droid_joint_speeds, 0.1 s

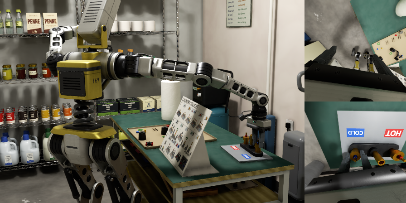R joints 73 77 -122 33 -48 62 167, 274 -725 65, 0 0 -100, 64 77 0, 30. L joints 125 38 -113 71 -64 99 -149, 511 264 410, 0 0 -100, 2 -100 0, 110. Torso joints 390. Base. Camera -1357 -988 581, 88 43 -19, 44 -90 -2

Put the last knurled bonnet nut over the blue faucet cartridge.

[0.07, 0.05, -0.01, 0.09, -0.07, -0.02, 0.05, 0.59, 0.00, 0.02, 0.00, 0.01, 0.00, 0.00, 0.00, 0.00, 0.000, 0.000, 0.000, 0.00]
